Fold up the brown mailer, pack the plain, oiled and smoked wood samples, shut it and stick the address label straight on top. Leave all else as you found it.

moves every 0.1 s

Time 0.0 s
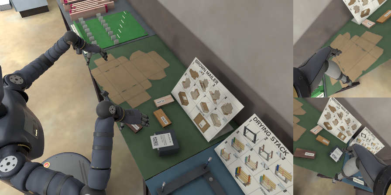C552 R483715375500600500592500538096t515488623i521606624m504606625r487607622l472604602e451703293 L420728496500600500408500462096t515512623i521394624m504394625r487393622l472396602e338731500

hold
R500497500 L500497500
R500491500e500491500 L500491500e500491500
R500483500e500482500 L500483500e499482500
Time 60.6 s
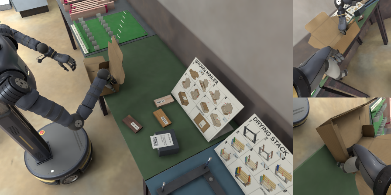C552 R443778480547588493451534580003t520538623i525559624m504554622r488554620l477557608e402750399 L360770522530595494407531518037t515479624i521427625m504427625r488427622l473425609e252716563

R499514499 L498500507501499501500
R499515499497499502500t502539476i495484493m501494497r500499500l495503502
hold
hold
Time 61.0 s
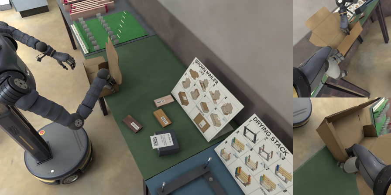C552 R442779479547588492450535579003t519539623i520559623m504556623r488553620l478557608e402750400 L359770524529595495406530518037t515479624i521427625m504427625r488427622l473425609e251714564

Rt503538477i500483493m500493497r500501501
R502510500
hold
Rr499502500 L503501501
L504501502
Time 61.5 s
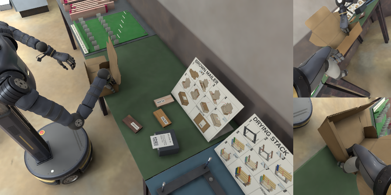C552 R442779479547588491449535579003t519539623i520560623m504556623r488554621l478557608e402750400 L359770524529595495406530518037t515479624i521427625m504427625r488427622l473425609e252714564

hold
Rr500497499
hold
hold
Rr500499500 L511501520500502501500
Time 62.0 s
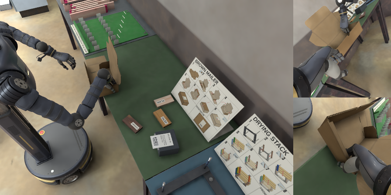C552 R442779479547588491449535579003t519539623i520560623m504556623r488554620l478557608e402750400 L360770525529595494406530518037t515479624i521427625m504427625r488427622l473425609e252714564

L519501539500504502500
Rr500501500l495503501 L522501548500504503500
L523501547
L527500541501501502500
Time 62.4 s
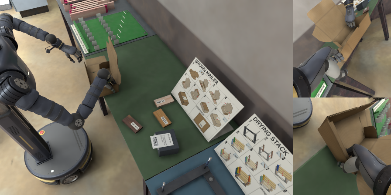C552 R442779479547588491449535579003t519539623i520560623m504556623r488555620l478557608e402750400 L369770545526596494406526523037t515479624i521427625m504427625r488427622l473425609e261704572

Rr500497499 L531500530
L529501510500501501500
L524503493500502501500
Rr501500500 L519504481500503501500
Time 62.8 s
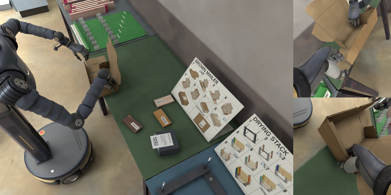C552 R442779479547588491449535579003t519539623i521560623m504556623r488554620l478557608e402750400 L380771547524597494407525525037t515479624i521427625m504427625r488427622l473425609e269714572

L515505475500503501500t500497500i500503500m500503500r500503500l500503500
L515505476501505501500t500494499i500502500m500501500
Rr500499500 L519504482501506502500t502481496i500509499m500505499
L526502493501508503500t500497500i500501500m500501500
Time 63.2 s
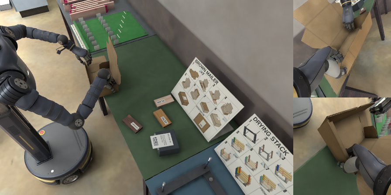C552 R442779479547588491449535579003t519539623i521560623m504556623r488554620l478557608e402750400 L387772537521598493408522533021t516468623i521433625m504431625r488430622l473428609e277724570

L531501501501511505500t501487497i500507499m500505499r500503500l500504500
Rr499501500 L532501499502515505500t499510502i500497501m500499501r500501500l500501500
L531503493502517504500t498514502i500494501m500496501r500496500l500496500
L527504487502518503500t498517502
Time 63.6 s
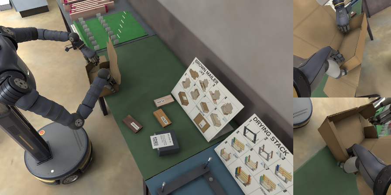C552 R442779479547588491449535579003t519539623i521560623m504556623r488555620l478557608e402750400 L399773535513599492417515554035t515479625i521429625m504429626r488429622l473427609e295729570

Rr500499500 L523504483503518503500t499510500m500497500r500497500
L519505480503518503500
L516506478503518503500
Rr500501500 L512507475503518503500t501497500i500501500m500501500r500502500l500503500
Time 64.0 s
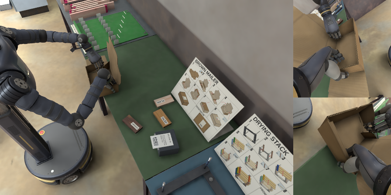C552 R442779479547588491449535579003t519539623i521560623m504556623r488555621l478557608e402750400 L406774526506600494436509576044t514487624i521427625m504428625r488428622l473425609e312732566

L507507474503517503500t501486499i500505499m500503499r500506500l500507500
L502507472502517502500t502476496i500510498m500505498
Rr500498499 L498506471502517502500t502475494i500511497m500506498
L491506473503514502500t500504501i500495501m500497501r500495500l500494500
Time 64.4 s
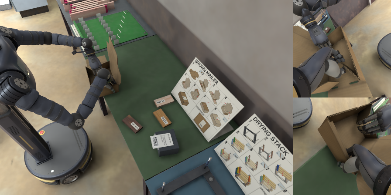C552 R442779479547588491449535579003t519539623i521560623m504556623r488555620l478557608e402750400 L406777513502600497457503590014t516464621i521438623m504433624r488433622l473431609e322733561

L486506477503510502500t500515503r500494500
L488504484501506501500t500518504
L493503492500503501500t501511501
L498502498
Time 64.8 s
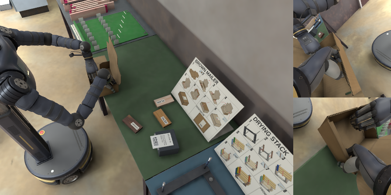C552 R442779479547588491449535579003t519539623i521560623m504556623r488555620l478557608e402750400 L401778507501600499465501594039t514482625i521428625m504428625r488427622l473425609e323734560

L501501500
L502501501500500500500t501501500
Lt501499500
L503501503499500500500t501498500
L509498512497499499500t501497500
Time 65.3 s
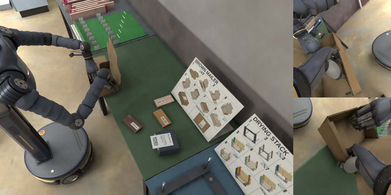C552 R442779479547588491449535579003t519539623i521560623m504556623r488555620l478557608e402750400 L401778508501600499465502594040t515483625i521428625m504428625r488427622l473425609e323734560

L514495523494498498500t501496500
L516493528493497498500t501496500
L514492528493496498500
L508489527494494497500t500498500
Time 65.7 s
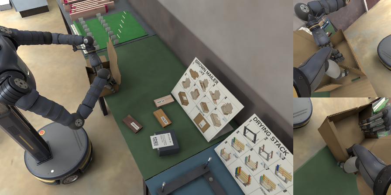C552 R442779479547588491449535579003t519539623i521560623m504556623r488555620l478557608e402750400 L406774518504599490461511592037t515480625i521428625m504428625r488427622l473425609e322733562

L501486527494492497500
L497483527493492497500
L494480526491493496500
R502506500 L490472524488496494500
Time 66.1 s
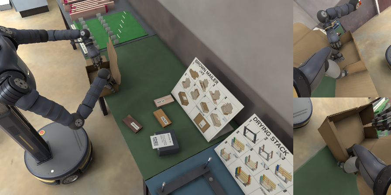C552 R442779479547588491449535579003t519540623i521560623m504556623r488555620l478557608e402750400 L404764530513597478452526584036t515479625i521428625m504428625r488427622l473425609e313731566

R502502501 L484467521486498492500t500498500i500501500r500502500l499502500
R503501503499495501500 L474483517486495491500t500493499i500503500m500502500
R504501504499489501500 L464504514488492491500t500498500i500501500m500501500l500502500
R504502505499486501500e505496506 L458513512489490491500i500501500m500502500
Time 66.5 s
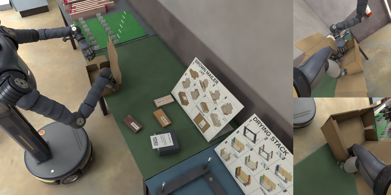C552 R443779480546588494443535574003t520541623i521561624m504556623r488554620l477558608e403748401 L394758536527589463451546574030t515475624i521430625m504429625r488429622l472427609e294732568

R503502505499486500500t501536478i499480491m501492496l496501501 L458514512488489491500m500501500e438500493
R503502506499486500500 L459515512488490491500t500501500
R504502506500486500500t500535479l500499500 L460515512489490491500
R504502506500486500500l499501500 L460515511489489491500
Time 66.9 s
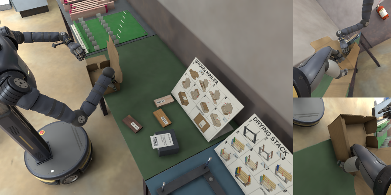C552 R445779483547588505427536559001t521543622i517562624m505555623r488553620l474559609e406746403 L374764541549574454448567553031t515477625i521430625m504430625r488429622l473427609e268732562

R504502506500486501500 L461517512489490491500e459513468
R504502507500486501500t498533479i503478491 L467524515489493490500e477526464
R504502507500487500500 L475531519489496490500e497534464
R504503506500488500500t496532480i502476490 L483538522490499491500e516535471
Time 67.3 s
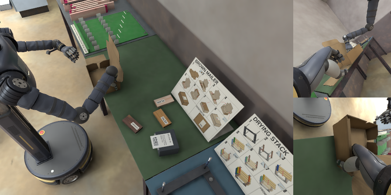C552 R446778485545588514417535543000t525544622i521563624m505552621r488553620l473560609e409743405 L361774549564558449455582536032t515477625i521430625m504430625r488429622l473427609e257742548

R505504504500489500500m500497499 L488539521492500491500
R506506501500496500500t492532480m499500500 L495526512495501494500
R507509497499504500500
R508511495499508500500t490531481i498476491m500501501 L502502499
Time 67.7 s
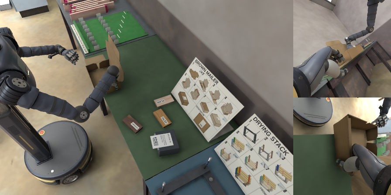C552 R447778486544588516416535541000t527545621i522564624m504551621r488553620l473560609e410742406 L358782553568549446462587531032t515477625i521430625m504430625r488429622l473427609e265749543

R509513493499508500500t489530481i498478491
R509513493t496532480i497477492m500498499
R508513494498502500500
R508513494 L504501499
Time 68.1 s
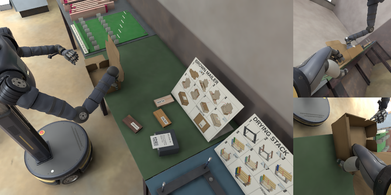C552 R448779485545588513419534547000t525547621i521566625m504554622r488554620l473560609e409743406 L358782553568549446462587532032t515477625i521430625m504430625r488429622l473427609e265749543

hold
hold
hold
R507513496
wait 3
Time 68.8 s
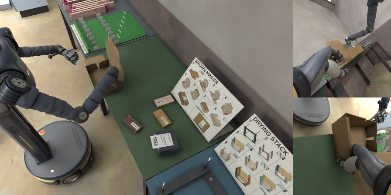C552 R448779485545588513419534547000t525547620i521566625m503554622r488554620l473560609e409743406 L358782553568550446462587532032t515477625i521430625m504430625r488429622l473427609e265750543

L514490497504505505500t500502500i500498500m500498500r500498500l500498500
L525480495509510509500
L529476495511512510500i500498500m500498500
L528477494511513509500
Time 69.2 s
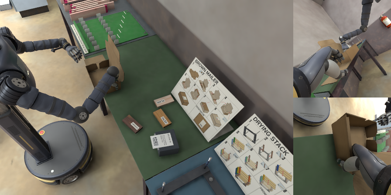C552 R448779485545588513419534547000t525547620i521566625m503554622r488554620l473560609e409743406 L366775551555562444458579546035t515478625i521428625m504428625r488427622l473425609e269745551

L528477494511512509500
L528477494511512510500
L528478492511511510500
L529480489511509509500e530485518
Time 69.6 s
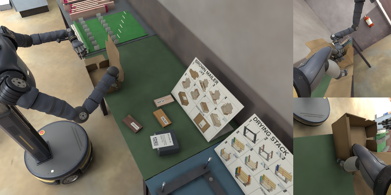C552 R448779485545588513419534547000t525547620i521566625m503554622r488554620l473560609e409743406 L378765547533579449458561568036t515478625i521428625m504428625r488427622l473425609e281739561

L529487481513504509500
L529493474515499510500
L529496470515496510500
L529497470515496509500
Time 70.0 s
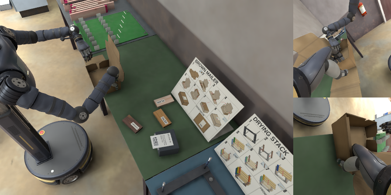C552 R448779485545588513419534547000t525547620i521566625m503554622r488554620l473560609e409743406 L387762538521591466451540577036t515478625i521428625m504428625r488427622l473425609e292735566

L527500472514496509500
R507512495 L523505476512496508500
R506510497 L512518485507498504500
R505508498 L501529492502499501500
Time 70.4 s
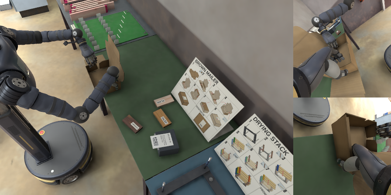C552 R448779485545588513419534547000t525547620i521566625m503554622r488554620l473560609e409743406 L395767529512598483444521581036t515478625i521428625m504427625r488427622l473425609e302734566

R503505500 L492528493500497500500
R502503501498502499500 L489520489500495500500
R502502501499505499500 L486512484500494500500
R502502501500508499500 L483507481500492500500
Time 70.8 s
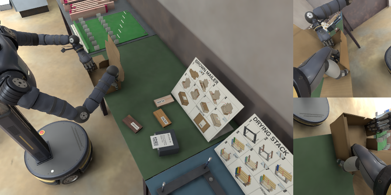C552 R448778486546588510421535550000t525546621i521565625m503554623r488555620l474561609e409743406 L390774523514598485438521576036t515478625i520428625m504427625r488427622l473425609e295737564

R502503500499509500500 L483504479499491501500
R502503499499509500500t497532479i499479492r500497499l498498500 L484504478499492501500
R503503498499510499500 L485503478500493501500
R503503498499511500500t500534477i499481493m501493497r500497499l494497500 L487500479500493501500
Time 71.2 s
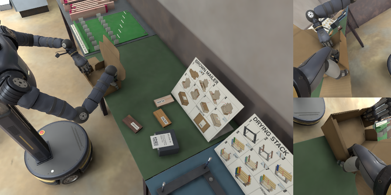C552 R448779486547588505427536559002t521543622i520563625m503558624r488555620l478563609e408744406 L385774515516598486428521566037t515478625i519424626m504427625r488427622l473425609e287738563

R504504498499509500500m502491496l492497500 L494487488i502504500
R504506498499507500500t504536476i501483493l490497500 L502474499500500500500i503506500
R503509498i501484494l489496500 L505469507499501499500i503506499
R503512498t506537475i501485494m501489495l487497500 L502472512497501497500i503504499
